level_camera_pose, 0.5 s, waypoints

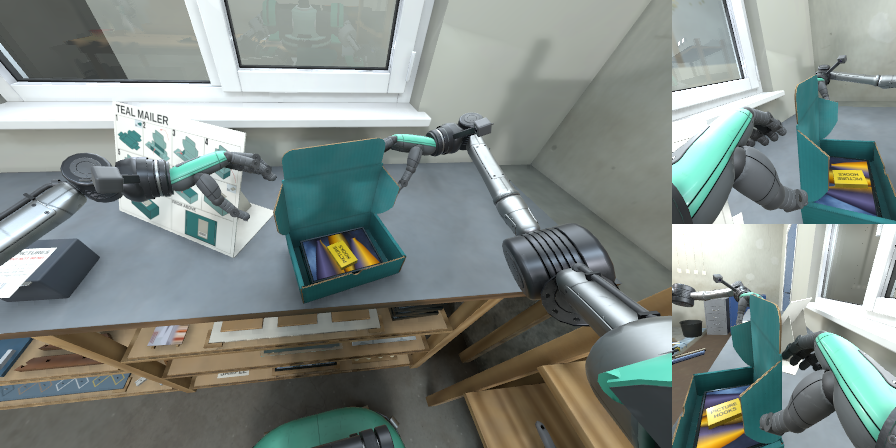R 117 290 439, -54 69 -48, -84 -45 30, 76, tips 15 1 125, 21 93 125, 4 92 125, -13 92 122, -27 94 107. L -146 277 344, 70 71 3, -48 51 -72, 76, tips 15 -1 124, 21 -93 125, 4 -93 125, -12 -93 121, -28 -95 107. Base. Head -12 36. Camera 1258, 2 72 70, 100 -3 0
R529573360446569452416455530076t500500500i500500500m500500500r500500500l500500500 L464569336570571503452551428076t500500500i500500500m500500500r500500500l500500500 B500500500 E500500

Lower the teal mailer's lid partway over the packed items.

R529573360446569452416454530076l499500500 L473572340571570500455546424077t499500500i500501499m500500499
